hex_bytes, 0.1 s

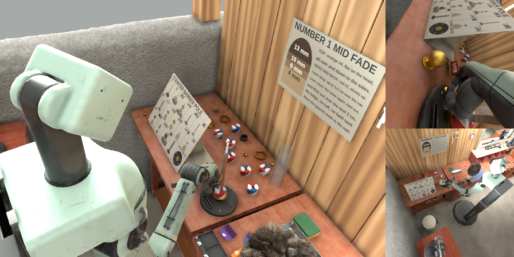R 131 1048 867, 40 91 -3, 13 -2 99, 0, tips 22 47 128, 26 62 127, 8 52 84, -13 49 75. Base. Camera 1836, 3 64 77, 100 -5 0

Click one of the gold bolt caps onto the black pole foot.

80F7FF823800800800FFF8008008008008008008018017EC800800800800800800
